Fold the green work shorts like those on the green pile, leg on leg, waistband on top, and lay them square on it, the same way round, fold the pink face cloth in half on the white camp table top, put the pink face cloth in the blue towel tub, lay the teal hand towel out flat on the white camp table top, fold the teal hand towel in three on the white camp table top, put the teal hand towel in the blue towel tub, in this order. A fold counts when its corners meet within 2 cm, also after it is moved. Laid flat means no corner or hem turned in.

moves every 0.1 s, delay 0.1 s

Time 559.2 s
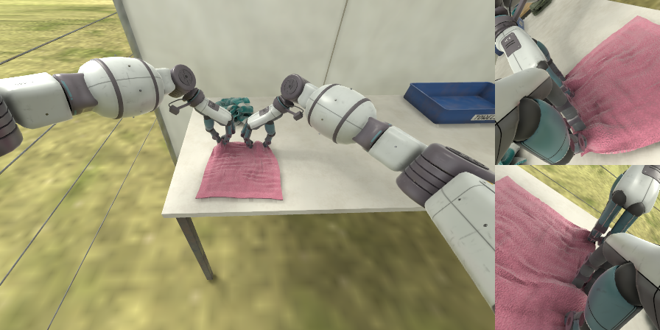C546 R506629406498600500400498504035t522532652i530588654m506589654e594577316 L470622405500600507400499504000t522449651i529429654m506435651e383541317 E500546

Rt500491501i500503501m500502501
Rt500496501i500499501m500499501
R500505500t500501500i500500501m500500501
Rt501507499i500497499m500498499
R500504500t501513499i500494499m500497499
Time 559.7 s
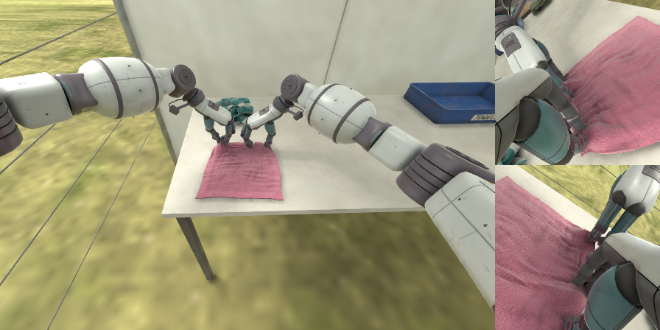C546 R506629406499600500400499504042t521527653i530590655m506590655e594577316 L470622405500600507400499504000t522449651i529429654m506435651e383541317 E500546

Rt501515497i500492498m500496498
R500504500t501516497i500491498m500495499
Rt501514497i500491498m500494499
R500503500t501508498
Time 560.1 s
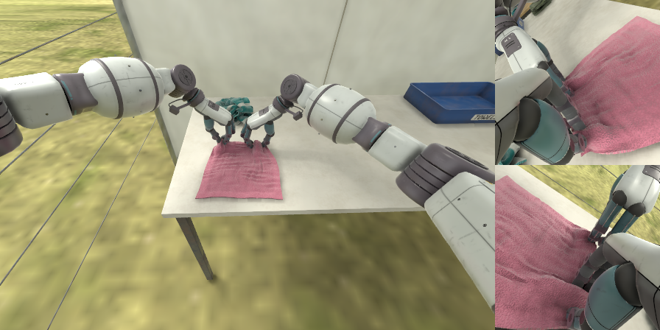C547 R506630406499600500400498504023t522541650i530583653m506586653e594577316 L470622405500600507400499504000t522449651i529429654m506435651e383541317 E500546

R500503500t500503500m500496500
R500503500t500497501i500499500
Rt499494502i500501501m500499501
R501504500t499493502i500503501m500500501
